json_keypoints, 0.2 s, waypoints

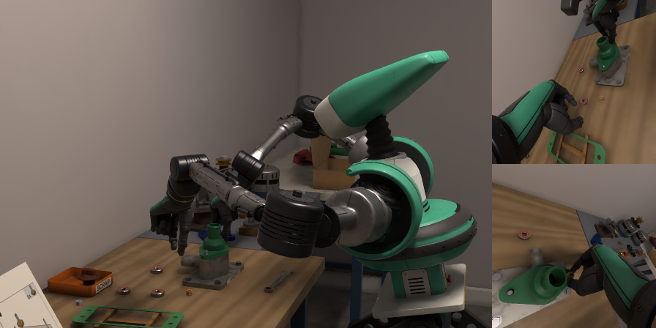R 486 -53 90, -2 2 -100, 76 -65 -3, 2, tips 15 34 124, 16 58 124, 7 44 64, -10 41 57, -22 41 52. L 492 216 137, 1 0 -100, -71 70 0, 15, tips 15 -26 124, 15 -68 126, 6 -44 74, -10 -40 66, -21 -39 59. Base. Camera -102 1554 575, 31 -94 -17, -95 -31 1
{"right": {"points": [488.5, -55.2, 210.2, 478.2, -45.5, 90.5, 494.6, -59.8, 89.9], "thumb": [14.5, 34.3, 123.8], "index": [16.0, 58.2, 123.9], "middle": [6.7, 43.9, 63.6], "ring": [-9.9, 41.3, 57.1], "little": [-21.6, 40.8, 51.7]}, "left": {"points": [491.2, 215.6, 257.1, 479.9, 228.1, 137.1, 504.6, 203.7, 137.2], "thumb": [15.1, -26.0, 124.1], "index": [15.4, -67.9, 125.6], "middle": [6.2, -43.6, 74.0], "ring": [-10.2, -40.4, 65.8], "little": [-21.2, -38.8, 59.4]}, "base": [0.0, 0.0, 0.000]}

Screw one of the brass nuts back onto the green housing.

{"right": {"points": [489.4, -55.6, 208.6, 482.1, -44.6, 88.9, 493.1, -63.7, 88.5], "thumb": [14.9, 34.3, 123.9], "index": [16.0, 59.7, 123.8], "middle": [6.6, 43.8, 64.2], "ring": [-9.1, 41.4, 57.0], "little": [-21.2, 40.7, 52.1]}, "left": {"points": [491.8, 215.1, 256.9, 480.8, 227.2, 136.8, 504.8, 203.6, 137.0], "thumb": [15.5, -26.4, 123.9], "index": [15.3, -66.7, 125.0], "middle": [6.0, -43.1, 74.2], "ring": [-10.4, -40.5, 65.8], "little": [-20.9, -39.0, 59.9]}, "base": [-0.3, 0.3, 0.000]}
